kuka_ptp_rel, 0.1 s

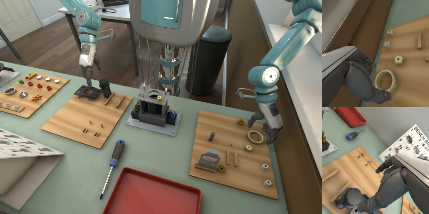R joints 63 44 -96 111 23 -56 70, 440 -139 144, 0 0 -100, 95 31 0, 57, tips 15 -2 124, 15 96 125, 6 44 74. L joints -12 69 -28 97 12 -55 107, 307 543 51, 0 0 -100, -53 -85 0, 46, tips 15 -5 124, 16 -89 125, 6 -43 74. Torso joints 430. Base. Camera 785 376 567, -59 -33 -74, -49 87 1

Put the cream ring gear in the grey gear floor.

L: PTP_REL {A1 0.61, A2 -1.46, A3 -0.36, A4 -1.59, A5 -0.86, A6 0.61, A7 -0.49}
L: GRIP(45.8)
